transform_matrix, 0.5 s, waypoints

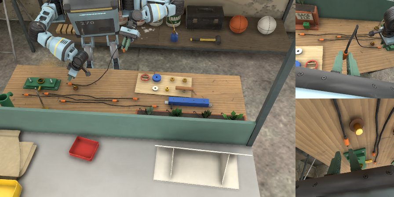R 535 -172 60, -16 -47 -87, 95 -30 -1, 21. L 483 183 213, 71 -41 -57, -50 -87 0, 12. Base. Camera 1877 155 1398, -64 8 -77, 13 99 -1
right matrix: 0.260 0.952 -0.159 0.535 0.826 -0.305 -0.474 -0.172 -0.500 -0.008 -0.866 0.060; gripper: 0.021
left matrix: 0.491 -0.502 0.712 0.483 -0.284 -0.865 -0.414 0.183 0.823 0.001 -0.567 0.213; gripper: 0.012
base: 0.000 0.000 0.000

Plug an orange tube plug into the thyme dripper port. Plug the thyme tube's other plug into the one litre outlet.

right matrix: 0.260 0.952 -0.159 0.543 0.826 -0.305 -0.474 -0.176 -0.499 -0.008 -0.866 0.017
left matrix: 0.491 -0.502 0.712 0.483 -0.283 -0.865 -0.414 0.183 0.824 0.002 -0.567 0.213; gripper: 0.000
